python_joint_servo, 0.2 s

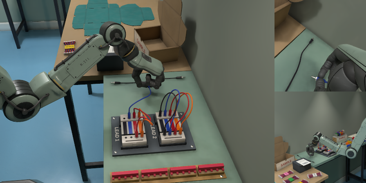R joints -28 19 99 -20 -86 27, 635 234 20, 0 -3 -100, 100 -7 0, 0, tips 22 44 129, 25 65 131, 8 52 81, -13 49 72. Torso joints 557. Base. Camera 516 -525 633, 8 77 -64, 100 -9 1
arm.servo_j([-0.488, 0.336, 1.731, -0.344, -1.509, 0.468])
arm.gripper.move(0.000)
arm.move_thumb(0.022, 0.044, 0.129)
arm.move_index(0.025, 0.065, 0.131)
arm.move_middle(0.008, 0.052, 0.081)
arm.move_ring(-0.013, 0.049, 0.072)
torso.move(0.557)
base.move(0.000, 0.000, 0.000)

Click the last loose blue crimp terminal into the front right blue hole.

arm.servo_j([-0.488, 0.350, 1.753, -0.344, -1.545, 0.455])
arm.move_thumb(0.022, 0.047, 0.127)
arm.move_index(0.025, 0.063, 0.130)
